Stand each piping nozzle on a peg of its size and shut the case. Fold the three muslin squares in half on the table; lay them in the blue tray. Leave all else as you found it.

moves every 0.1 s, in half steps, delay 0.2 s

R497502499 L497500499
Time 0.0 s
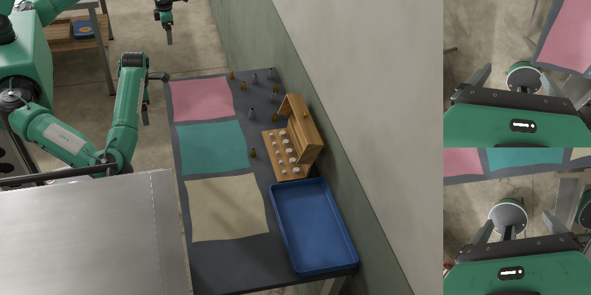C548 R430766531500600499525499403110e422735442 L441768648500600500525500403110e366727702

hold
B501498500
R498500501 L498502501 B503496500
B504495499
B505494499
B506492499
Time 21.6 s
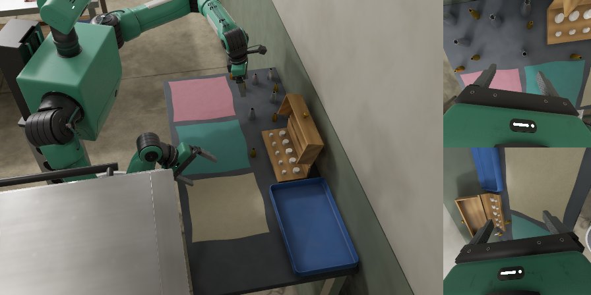C548 R485778476572569513436572474110e402822451 L520777574526597499490502401082e470731662

L497536490498492467500
L496536489498494467493e507524489
L496536489498494469500
L496534489498494469494
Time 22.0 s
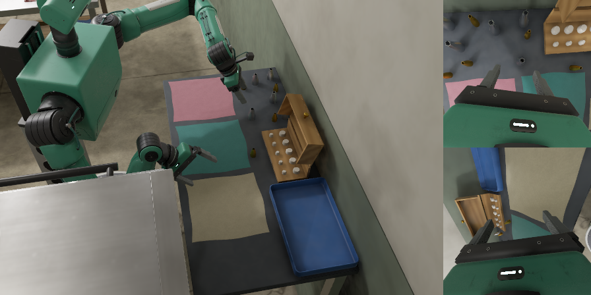C548 R485778476572569513436572474110e402822451 L520786571552586500497502400066e469736663

L497530490500494473500
L498526492499496477497
L498520494498496482500
L496516495500496485500
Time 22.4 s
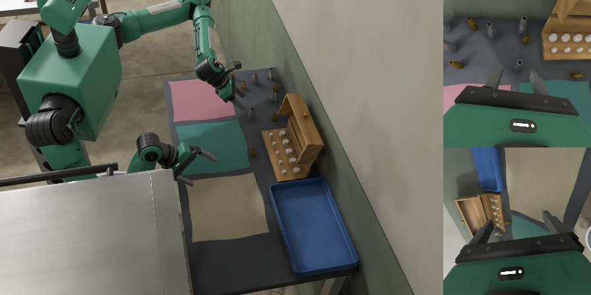C548 R485778476572569513436572474110e403822451 L520792569568573502502501400057e470742661

L494512496501498489500
L495508497500500494500
hold
L498502501
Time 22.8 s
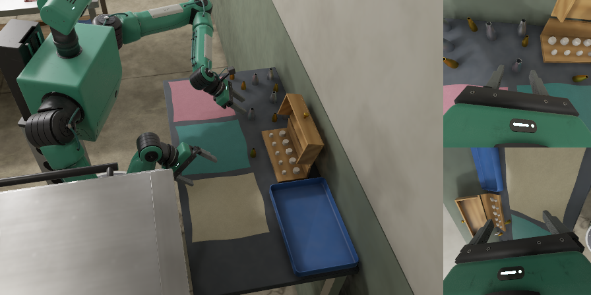C548 R485778476572569513436572474110e403823451 L520795568574567503504500400057e471745659

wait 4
L496500499
hold
L496502499
hold
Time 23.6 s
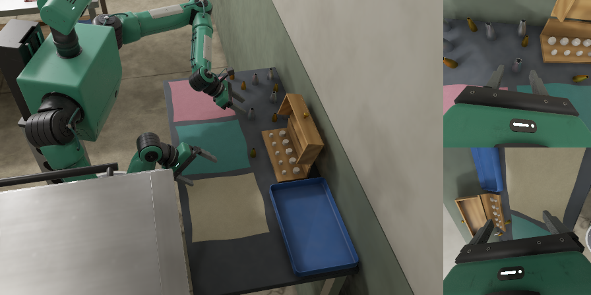C548 R485778476572569513436572474110e403823451 L520795568574567503504500400057e471745659

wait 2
L500504500
L502508499500500500497
L506512500
L513518500
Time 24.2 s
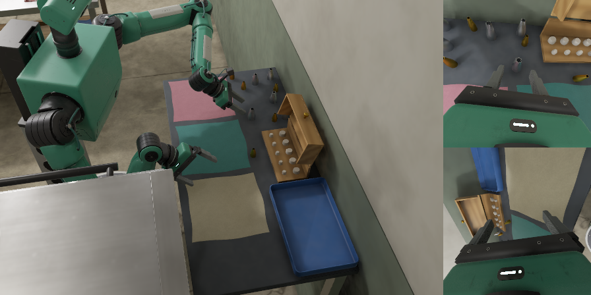C548 R485778476572569513436572474110e403823451 L520796568574567503504500400054e471745659

L516526499e508506485
L521530500501500497497
L521528500
L517528501
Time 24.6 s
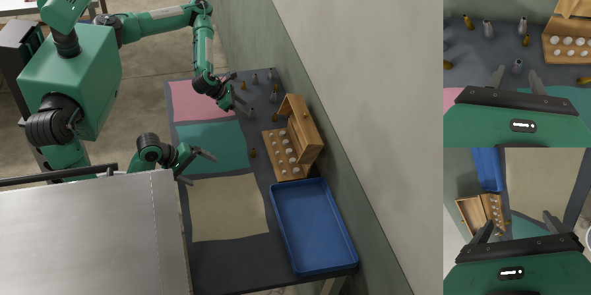C548 R485778476572569513436572474110e402822451 L524801568574567503504500400051e471746658

L513522500
L511518501
L506512500
L502508499
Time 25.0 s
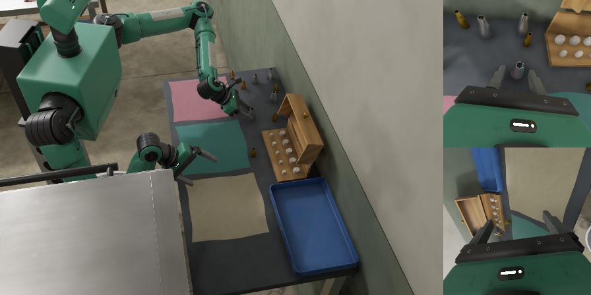C548 R485778476572569513436572474110e402822451 L528806569574567503504500400051e471749657

hold
hold
hold
L497502499500500500496
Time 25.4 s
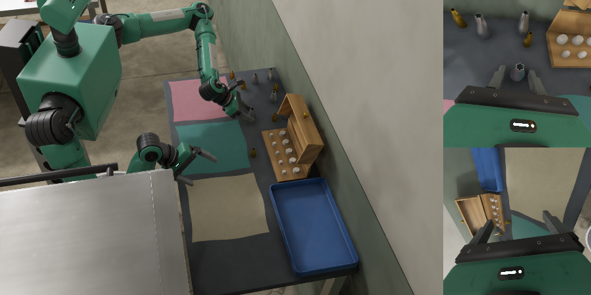C548 R485778476572569513436572474110e402822451 L529807568574567503504500400051e471750657

L499502498
L499502498500500500495
L497502499
L497502499500500500496
hold
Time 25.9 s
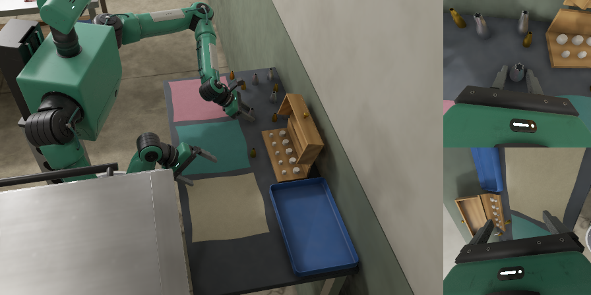C548 R485778476572569513436572474110e402822451 L529807568574567503504500400042e472750657

L497502499500500500496
hold
L496500501500500500496
hold
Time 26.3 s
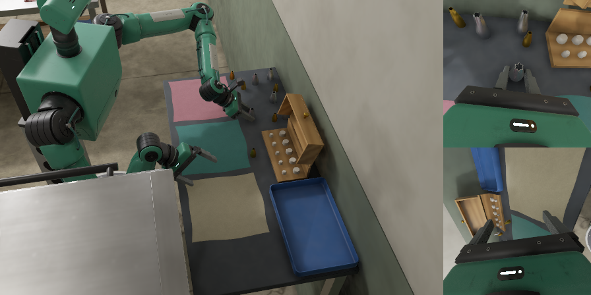C548 R485778476572569513436572474110e402822451 L529807568574567503504500400034e472750657

L498500501500500500496
hold
L497500499500500500496
hold
hold
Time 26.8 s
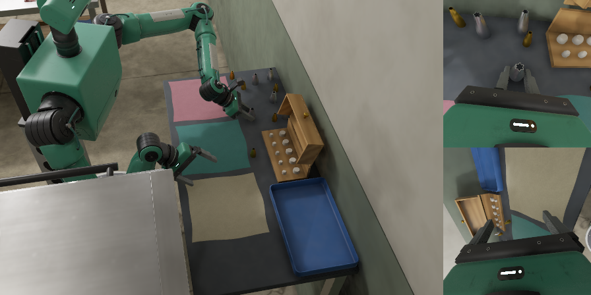C548 R485778476572569513436572474110e402822451 L529807568574567503504500400032e472750657

L497494499
L499484498
L499470498
L501458491e512482486
L508454472500498500500e524480465
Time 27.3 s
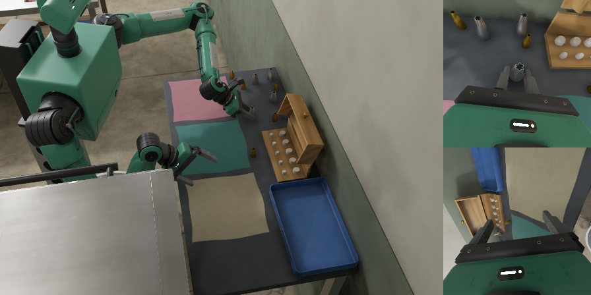C548 R485778476572569513436572474110e402822451 L529802568574567503504500400032e472748657

L515458449e533486447
L523476428e541496424
L529492413e543504406
L529498409
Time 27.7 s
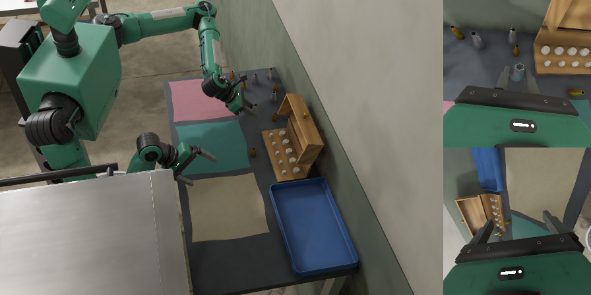C548 R485778476572569513436572474110e402822451 L534795555574567503505500400032e478744648

L529498407
L527500407499502498500
L528500409e522508398
L529500409e518504398
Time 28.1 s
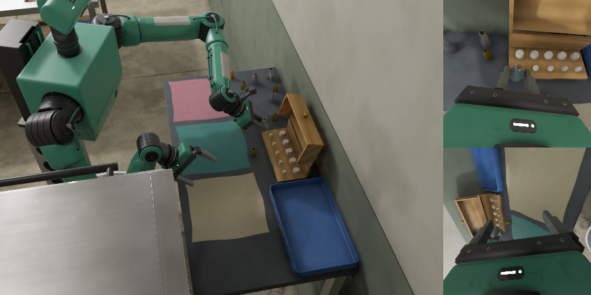C548 R485778476572569513436572474110e402822451 L540795537574567504505500400032e485746628

L529498409499500498500e511508398
L529500409e506512393
L530498411e499514393
L532500416e494510397
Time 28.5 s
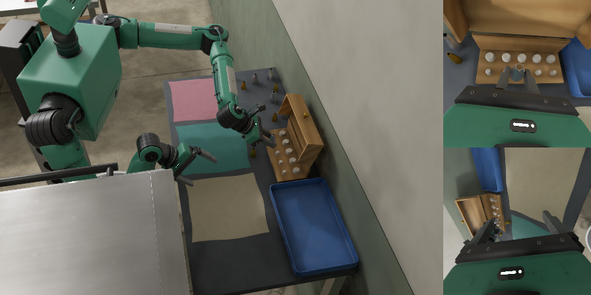C548 R485778476572569513436572474110e402822451 L548795514574567504505500400032e488746607

L537504425
L544510448
L549514470
L544514486
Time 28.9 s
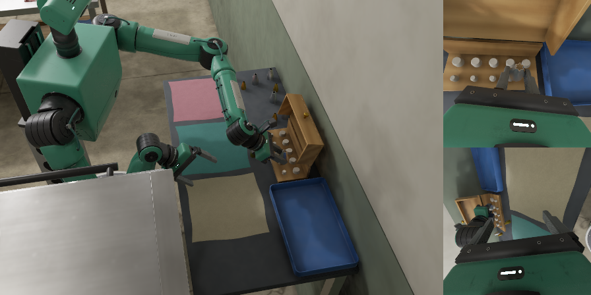C548 R485778476572568513436572474110e402822451 L558797499574567504505500400032e486747588

L534512495
L523508501
L513506500
L505502503
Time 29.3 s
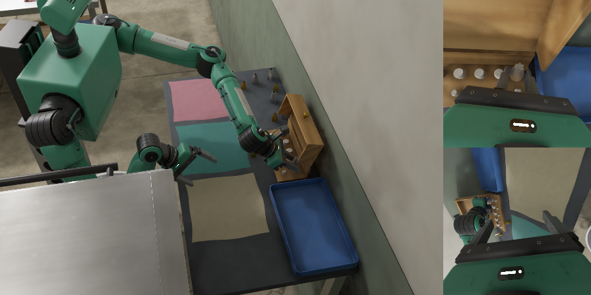C548 R485778476572569513436572474110e402822451 L565799497574567503505500400032e485749581

hold
L497500503
hold
hold
L496504501
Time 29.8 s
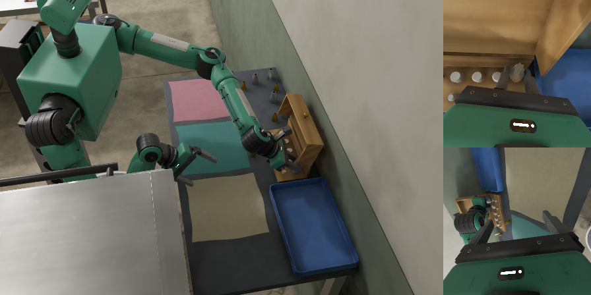C548 R485778476572568513436572474110e402822451 L566800497574567503504500400032e485749581

L498508501
L498510501
L496510501
L496510501
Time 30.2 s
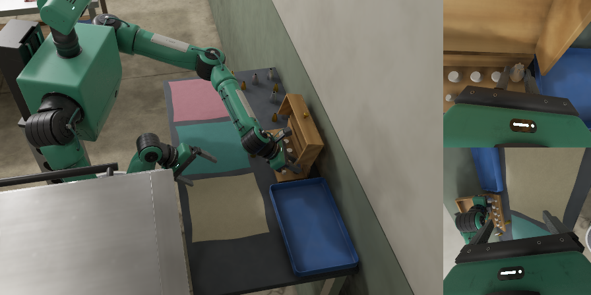C548 R485778476572568513436572474110e402822451 L566801497574567503504500400032e484750580

L497510503
L497510503
L497510503e491508473
L497506503
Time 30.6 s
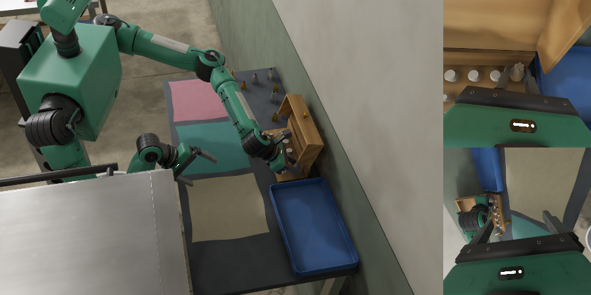C548 R484778476572568513436572474110e402822451 L566803497574567503505500400032e484751580

L497502503
L497502503
hold
hold
